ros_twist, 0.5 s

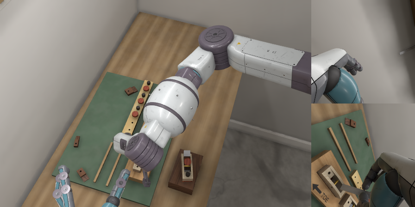R 629 -50 130, -12 -69 -72, 97 8 -24, 2, tips 25 42 134, 27 71 135, 9 56 79. L 610 220 427, 33 -93 17, -94 -34 1, 119, tips 22 14 152, 30 -130 154, 6 -130 154. Base. Camera 369 444 1130, 22 -54 -81, -92 -38 1

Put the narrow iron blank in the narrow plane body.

right_twist: {linear: {x: -0.004, y: -0.006, z: -0.012}, angular: {x: -0.01, y: 0.01, z: -0.04}}
right_gripper: {position: 0.000}
right_thumb: {thumb_x: 0.000, thumb_y: 0.000, thumb_z: 0.000}
right_index: {index_x: 0.000, index_y: 0.000, index_z: 0.000}
right_middle: {middle_x: 0.000, middle_y: 0.000, middle_z: 0.000}
left_twist: {linear: {x: 0.000, y: 0.000, z: 0.000}, angular: {x: 0.00, y: 0.00, z: 0.00}}
left_gripper: {position: 0.119}
left_thumb: {thumb_x: 0.000, thumb_y: 0.000, thumb_z: 0.000}
left_index: {index_x: 0.000, index_y: 0.000, index_z: 0.000}
left_middle: {middle_x: 0.000, middle_y: 0.000, middle_z: 0.000}
cmd_vel: {linear: {x: 0.000, y: 0.000}, angular: {z: 0.000}}
